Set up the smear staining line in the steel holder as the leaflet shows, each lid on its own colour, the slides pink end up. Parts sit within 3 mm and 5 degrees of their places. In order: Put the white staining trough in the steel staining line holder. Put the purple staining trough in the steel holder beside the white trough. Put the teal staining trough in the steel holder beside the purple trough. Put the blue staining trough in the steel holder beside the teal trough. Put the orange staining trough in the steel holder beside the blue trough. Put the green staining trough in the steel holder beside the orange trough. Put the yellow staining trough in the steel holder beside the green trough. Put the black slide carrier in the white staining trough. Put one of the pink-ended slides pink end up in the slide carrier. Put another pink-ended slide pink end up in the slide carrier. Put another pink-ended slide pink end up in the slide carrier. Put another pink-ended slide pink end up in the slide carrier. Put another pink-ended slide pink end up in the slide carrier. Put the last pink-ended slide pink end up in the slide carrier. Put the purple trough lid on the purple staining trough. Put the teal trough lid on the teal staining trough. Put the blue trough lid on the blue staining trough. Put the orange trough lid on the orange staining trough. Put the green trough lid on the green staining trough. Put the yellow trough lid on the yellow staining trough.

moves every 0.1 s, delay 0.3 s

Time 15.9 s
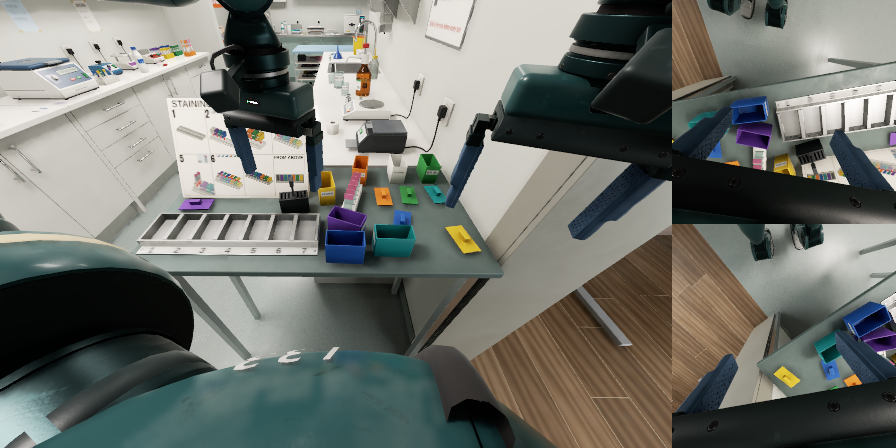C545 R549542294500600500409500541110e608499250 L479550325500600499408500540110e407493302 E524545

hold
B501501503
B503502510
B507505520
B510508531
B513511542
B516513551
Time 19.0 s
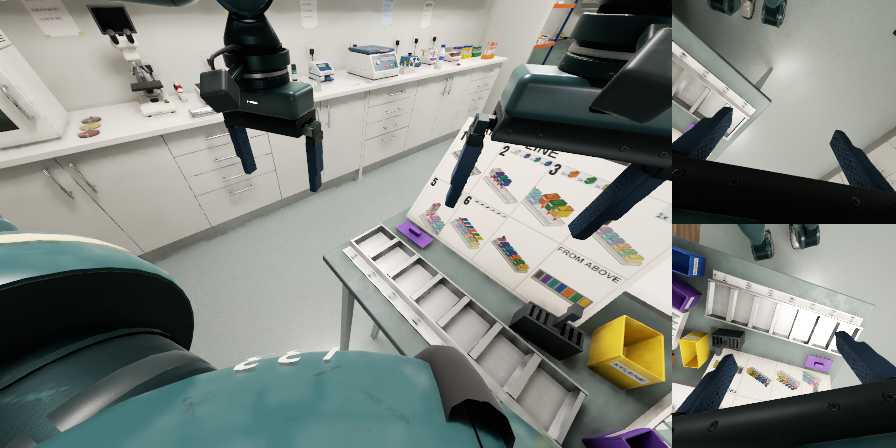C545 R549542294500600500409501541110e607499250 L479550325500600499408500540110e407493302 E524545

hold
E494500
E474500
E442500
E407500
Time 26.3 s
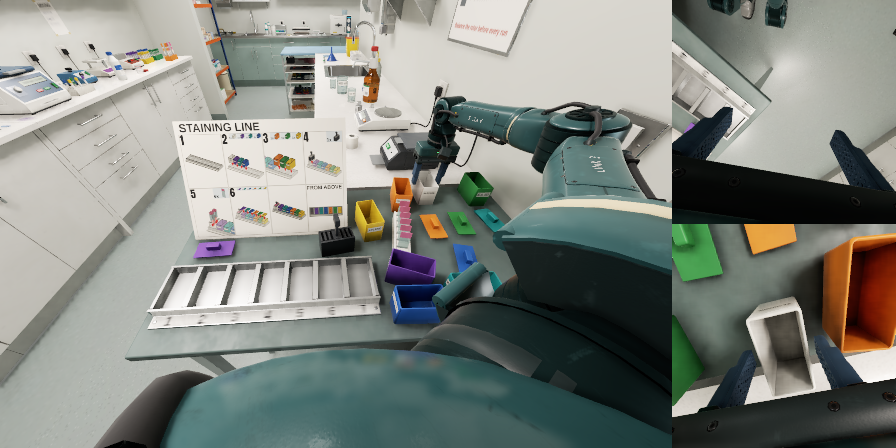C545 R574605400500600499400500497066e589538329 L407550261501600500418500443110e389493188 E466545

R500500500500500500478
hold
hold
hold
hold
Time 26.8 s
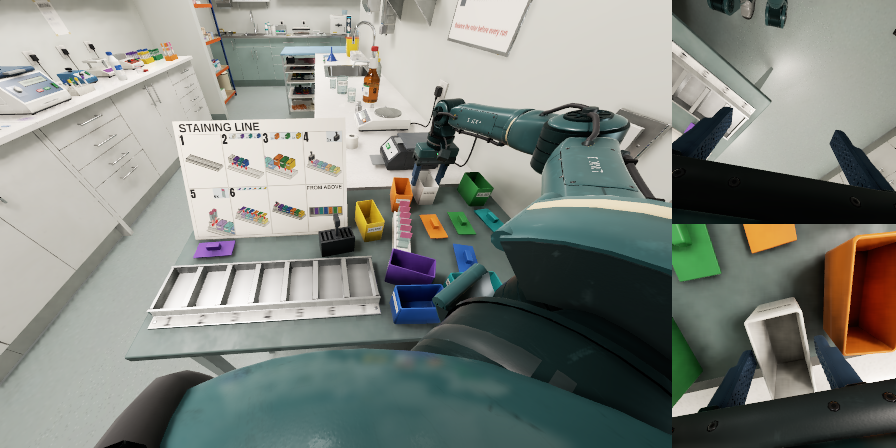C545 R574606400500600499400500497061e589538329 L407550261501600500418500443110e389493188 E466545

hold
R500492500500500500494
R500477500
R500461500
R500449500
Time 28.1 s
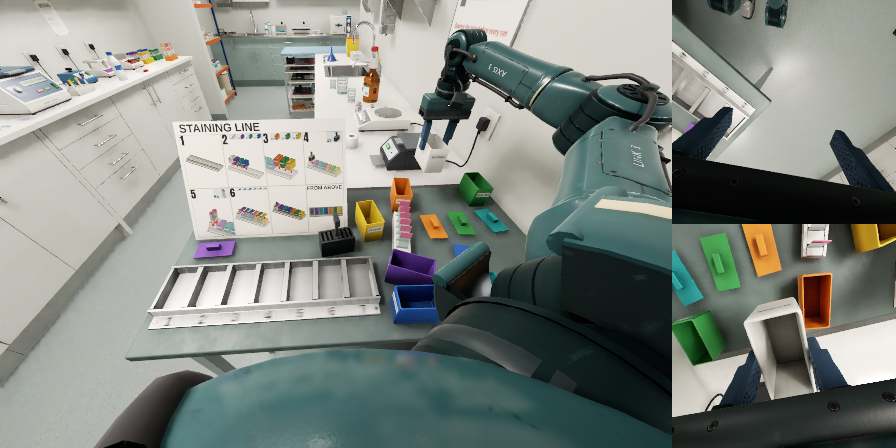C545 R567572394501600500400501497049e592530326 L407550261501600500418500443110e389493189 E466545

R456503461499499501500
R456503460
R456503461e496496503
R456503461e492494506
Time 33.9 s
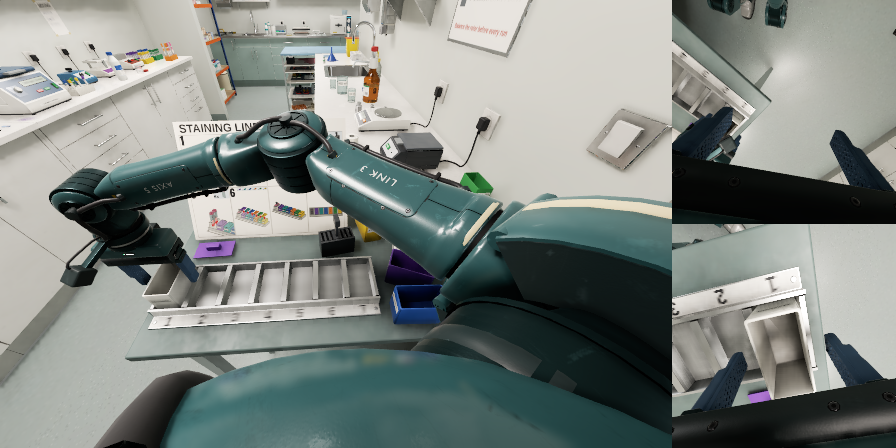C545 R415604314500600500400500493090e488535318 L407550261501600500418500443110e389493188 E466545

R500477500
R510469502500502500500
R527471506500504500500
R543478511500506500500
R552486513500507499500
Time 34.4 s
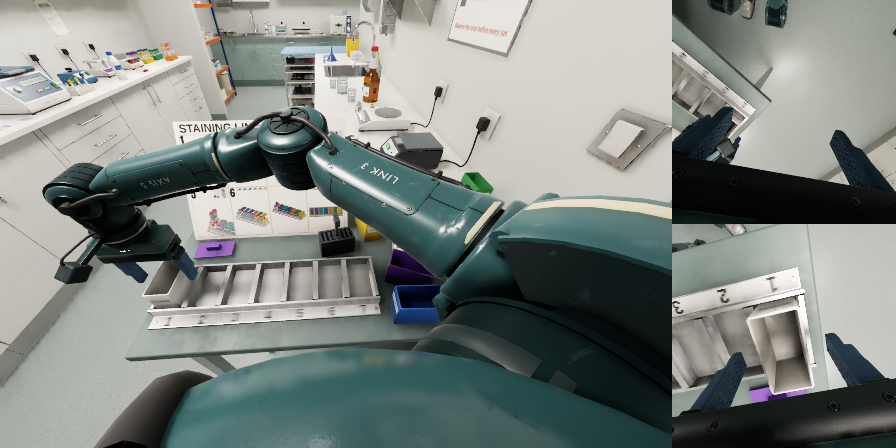C545 R415600314500600500400500493090e488533318 L407550261501600500418500443110e389493188 E466545

R556492513500508499500e550483528
R555494513500508499500e551485523
R555493514500508500500e553488520
R557493514499508499500e556492517
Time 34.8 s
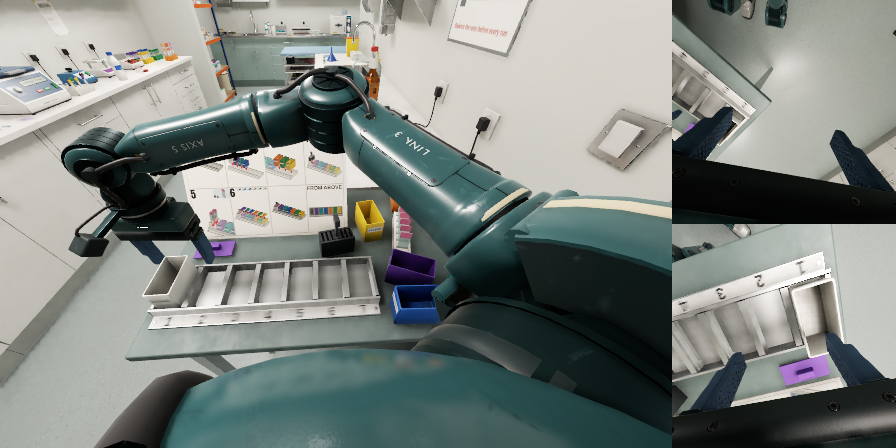C545 R430591317500600501400500501090e503525329 L407550261501600500418500443110e388493188 E466545

R557494514499508499500e555492512
R557494514500508499500e555494508
R556493513500508499500
R556493513500507499500
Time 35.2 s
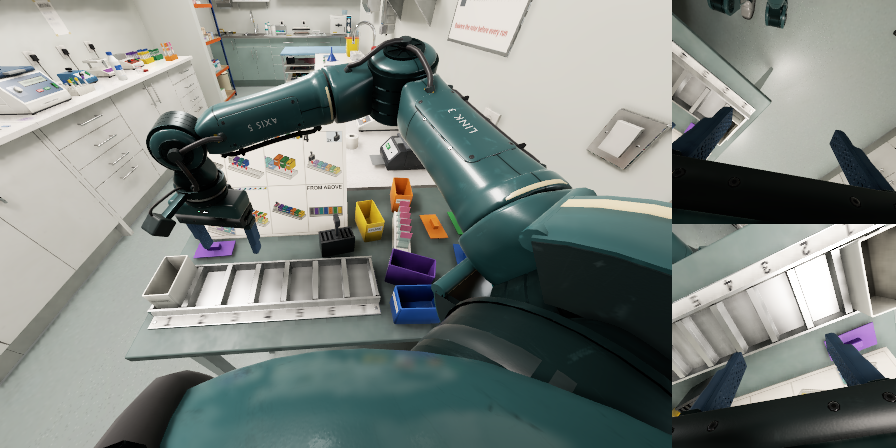C545 R453587322499600501401499512090e525520338 L407550261501600500418501443110e388493188 E466545

R555494514499507499500
R554494513499508499500
R549494512500507499500
R543495510500506500500
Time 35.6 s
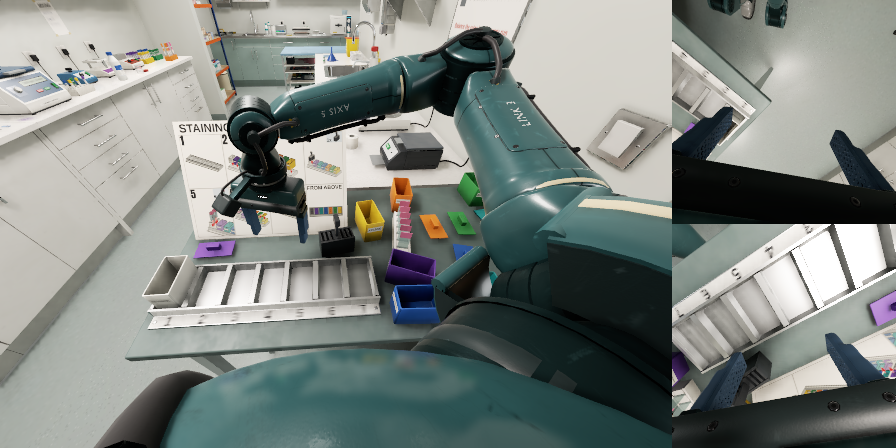C545 R476585327500600501403500523090e549518340 L407550261501600500418501443110e389493188 E466545

R534496509500505500500
R526497507500504499500e525503490
R516498504
hold
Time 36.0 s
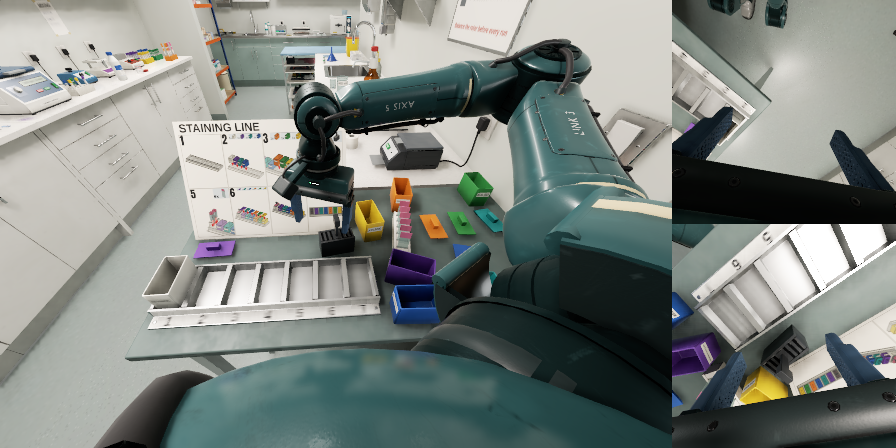C545 R496582332499600500405499532090e571521336 L407550261501600500418500443110e388493188 E466545

hold
hold
B499502500
B496507499
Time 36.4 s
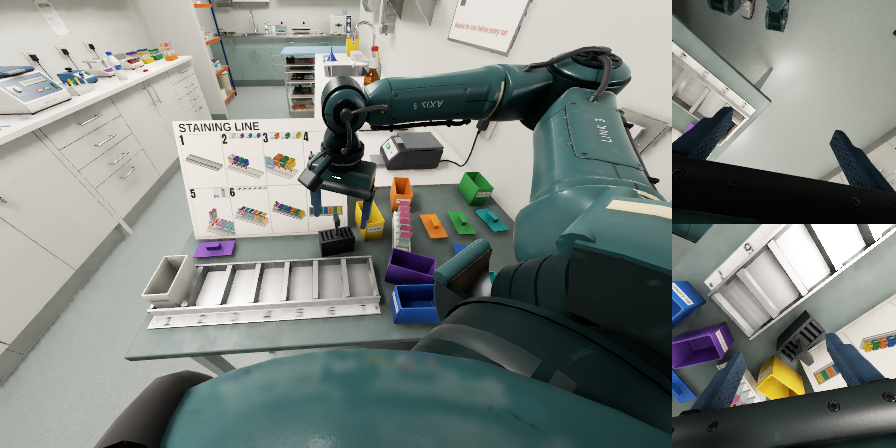C545 R504581334500600500407500536090e578522333 L407550261501600500418500443110e389493189 E466545

B491514499
B487522499
B483528499
B481532498
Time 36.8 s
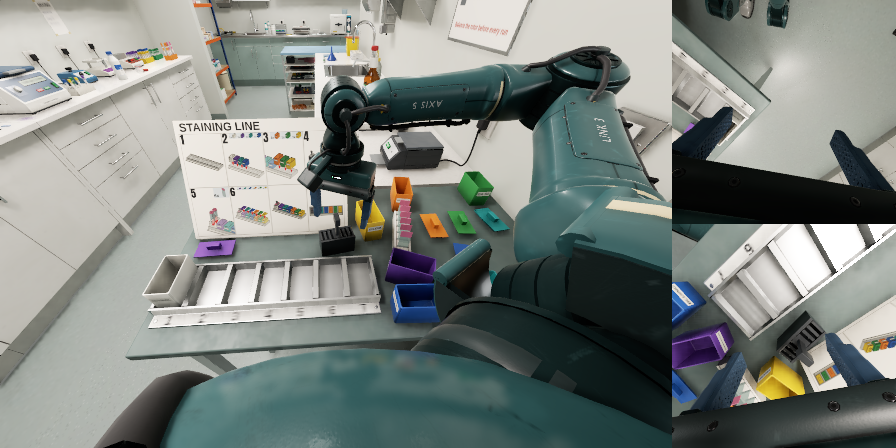C545 R504581334500600500407500536090e578522333 L407550261501600500418500443110e388493188 E466545

B480534498
B480534498
B481532499
B483527499
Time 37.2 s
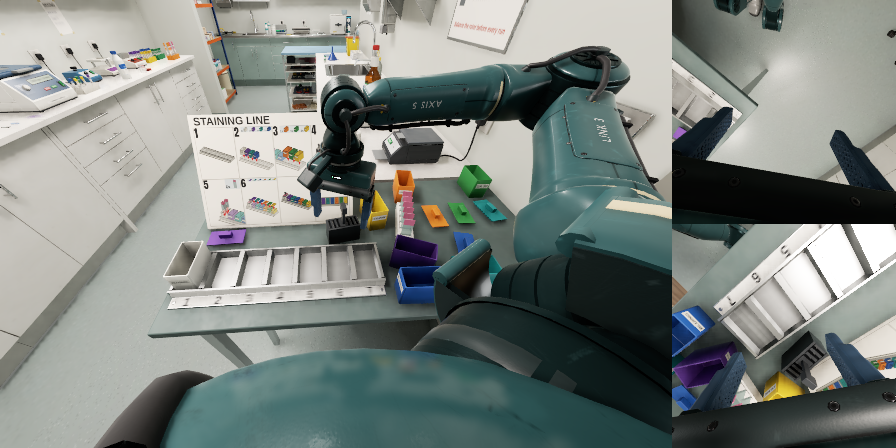C545 R504581334500600500407500536090e578522333 L407550261501600500418500443110e389493189 E466545

B487522499
B491515499
hold
hold
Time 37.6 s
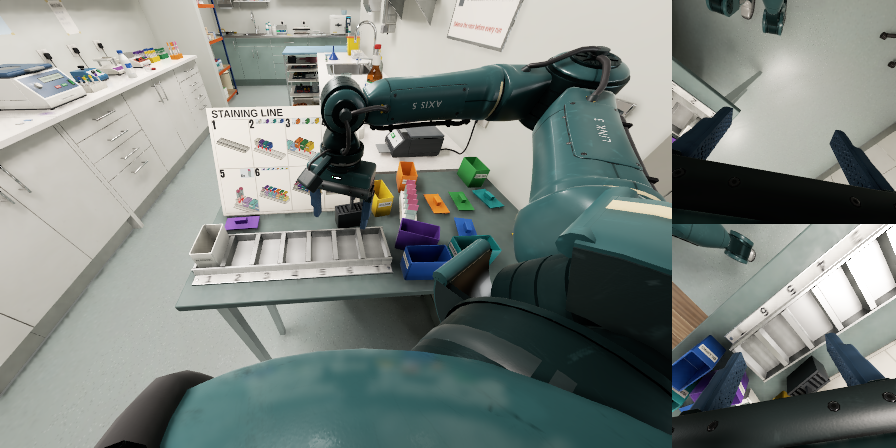C545 R504581334500600501407500536090e578522334 L407550261501600500418501443110e389493189 E466545

hold
hold
hold
hold
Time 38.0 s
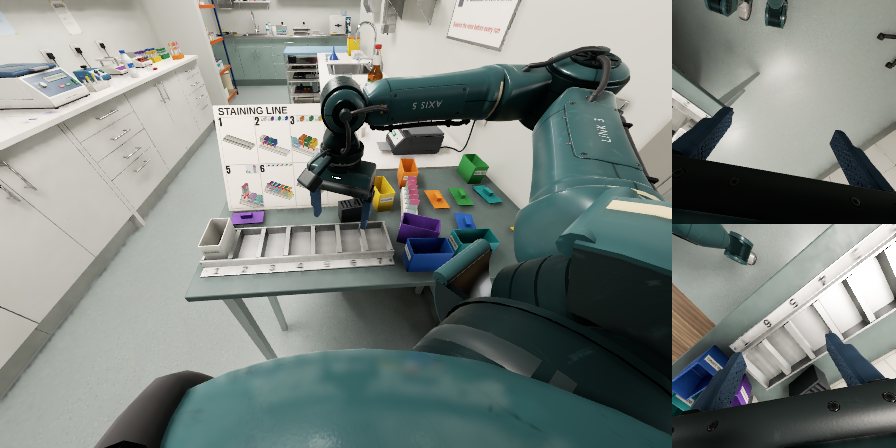C545 R504581334500600501407500536090e578522334 L407550261501600500418501443110e389493189 E466545

hold
R506501503500505500476
R512502505500510500500
R518503507500515500500
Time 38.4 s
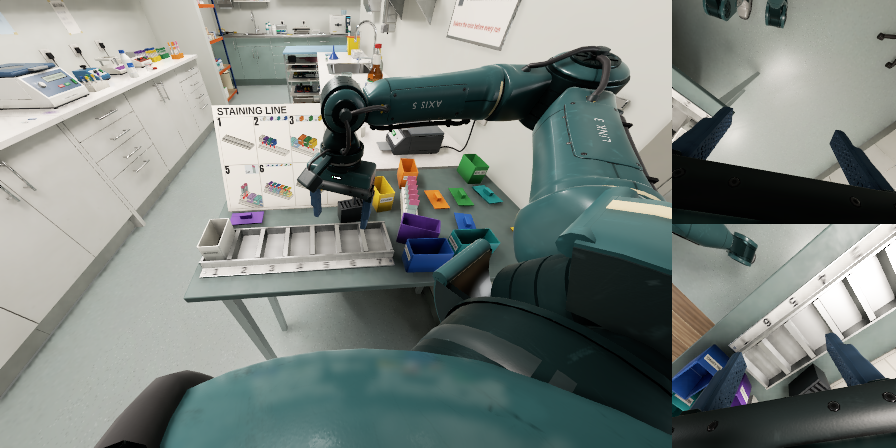C545 R504581334500600500407500536090e578522333 L407550261501600500418500443110e389493189 E466545

R521504508500517500500
R522505508500519500500
R522505508500519500500
R522504508500519500500
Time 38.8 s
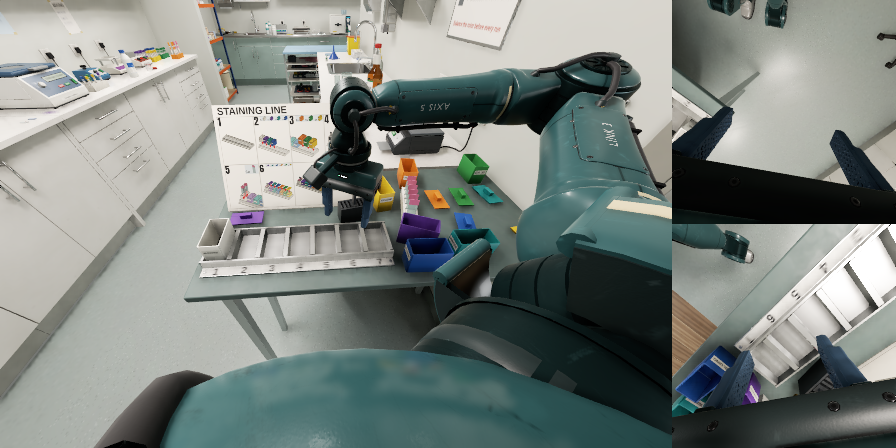C545 R508582335500600500412500547066e582524332 L407550261501600500418500443110e389493189 E466545

R522504509500518500500
R522504509500518500500
R522504509500519500500
R522504508500519500500
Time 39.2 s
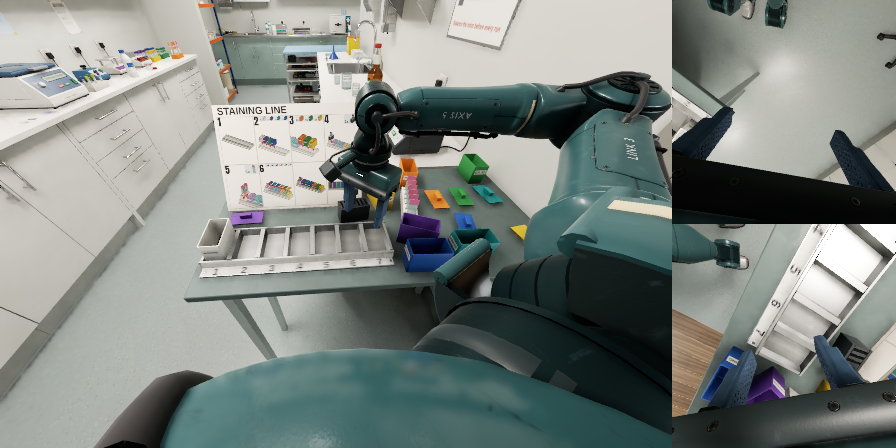C545 R517584339500600500428500569066e591528327 L407550261501600500418500443110e389493188 E466545

R522504508500519500500
R522504509500519500500
R522504509500518500500
R522504509500518500500
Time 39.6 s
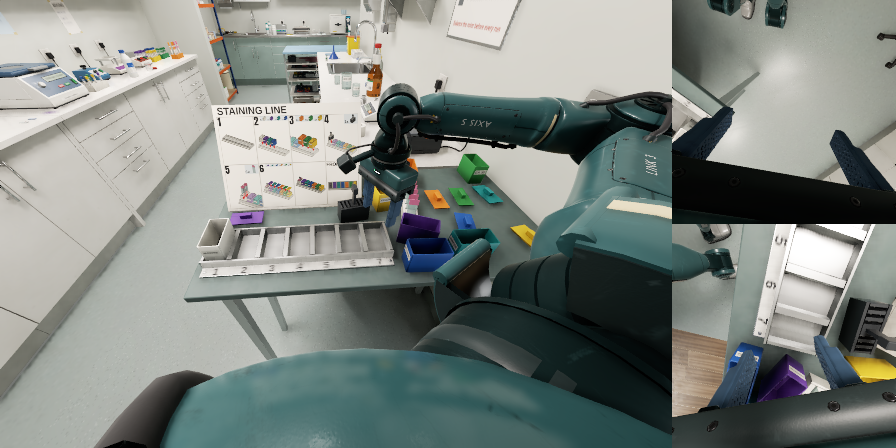C545 R526585342500600500449500586066e598533321 L407550261501600500418500443110e389493188 E466545

R522504509500519500500
R522504509500519500500
R522504508500518500500
R522504508500518500500
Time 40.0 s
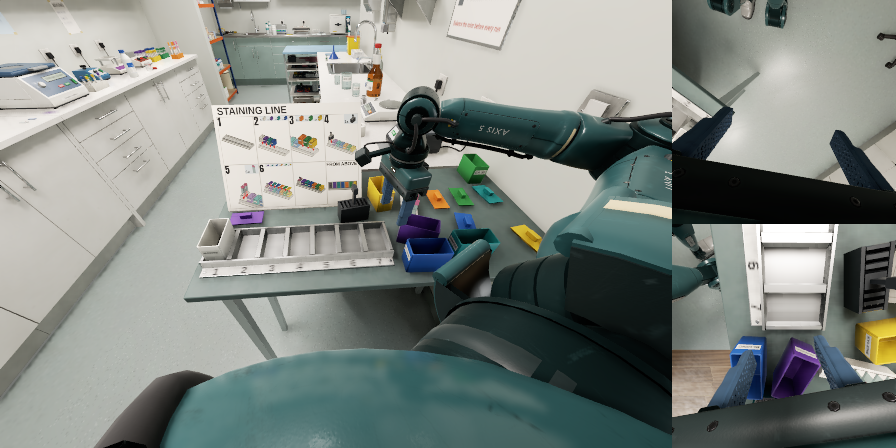C545 R535587346500600500473500596066e604537316 L407550261501600500418500443110e389493188 E466545

R522504509500519500500
R521504509500518500500
R520504508500517500500
R518505507500515500500e505508490
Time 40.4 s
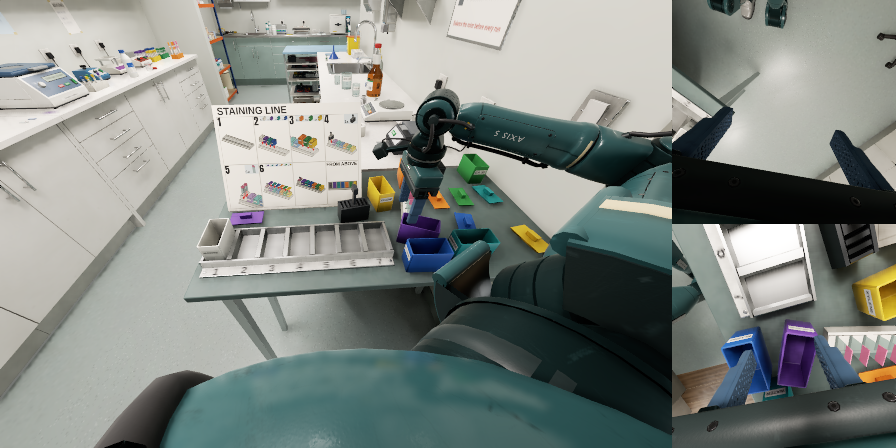C545 R545589349500600500500500600066e608540310 L407550261501600500418500443110e389493188 E466545

R515507506500513500500e504507493
R509510504500508500500e501506496
R506513502500505499500e502502497
R503509501e500501499
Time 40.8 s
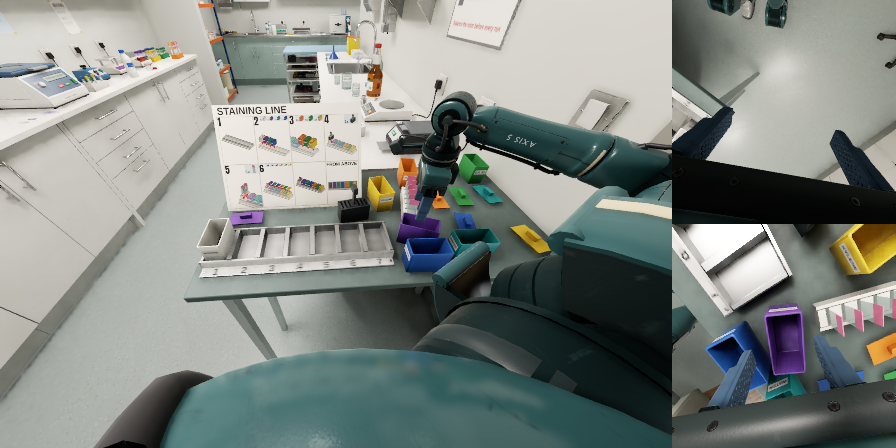C545 R553591352500600500525500597066e611543306 L407550261501600500418500443110e389493188 E466545

R501504500
hold
hold
R500507496
